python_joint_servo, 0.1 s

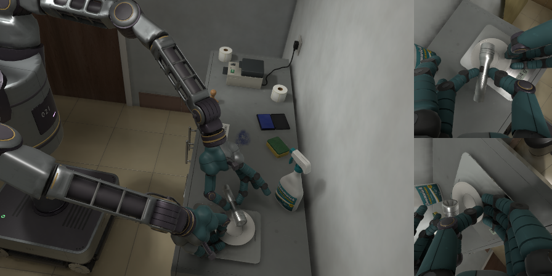R joints 43 74 43 59 140 -37 -52, 955 -356 49, 43 38 -82, -62 -54 -58, 0, tips 0 -14 231, 37 8 234, 0 13 234, -37 11 233. L joints -4 86 33 47 122 -33 -102, 991 -238 100, 41 -38 -83, -77 -63 -9, 23, tips 0 29 231, 37 -125 232, 0 -22 234, -37 -125 232. Torso joints 237. Camera 950 -973 1157, -7 69 -72, 98 17 7
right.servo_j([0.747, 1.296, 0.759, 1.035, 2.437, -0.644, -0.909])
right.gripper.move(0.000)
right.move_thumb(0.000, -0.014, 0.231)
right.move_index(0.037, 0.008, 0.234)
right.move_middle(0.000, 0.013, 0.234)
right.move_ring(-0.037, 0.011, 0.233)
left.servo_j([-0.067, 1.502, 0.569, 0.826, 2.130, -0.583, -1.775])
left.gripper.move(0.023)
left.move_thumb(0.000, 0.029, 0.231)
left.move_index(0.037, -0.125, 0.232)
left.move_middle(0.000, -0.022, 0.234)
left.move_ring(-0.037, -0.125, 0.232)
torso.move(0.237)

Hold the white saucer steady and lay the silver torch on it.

right.servo_j([0.745, 1.297, 0.759, 1.032, 2.437, -0.647, -0.909])
right.move_thumb(0.000, -0.011, 0.230)
right.move_index(0.037, 0.009, 0.234)
right.move_middle(0.000, 0.010, 0.233)
right.move_ring(-0.037, 0.010, 0.233)
left.servo_j([-0.100, 1.550, 0.567, 0.761, 2.116, -0.577, -1.766])
left.gripper.move(0.008)
left.move_thumb(0.000, 0.007, 0.223)
left.move_index(0.037, -0.124, 0.232)
left.move_middle(0.000, 0.012, 0.219)
